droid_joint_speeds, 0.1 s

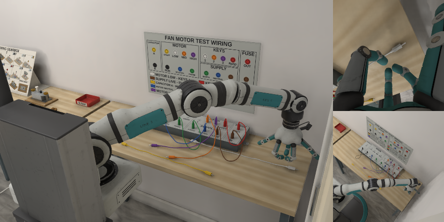R joints 42 67 40 0 72 138, 606 -499 52, 0 0 -100, -100 0 0, 16, tips 0 -16 132, 113 -36 129, 9 13 133, -10 13 133, -113 -36 129. Torso joints 604. Base. Camera -489 -626 814, 75 47 -46, 50 -86 -5

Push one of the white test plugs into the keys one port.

[0.00, 0.00, 0.00, 0.00, 0.00, 0.00, 0.90, 0.000, 0.000, 0.000, 0.000, 0.000, 0.000, 0.000, 0.000, 0.000, 0.000, 0.000, 0.000, 0.000, 0.000, 0.000, 0.000, 0.000, 0.000, 0.00]
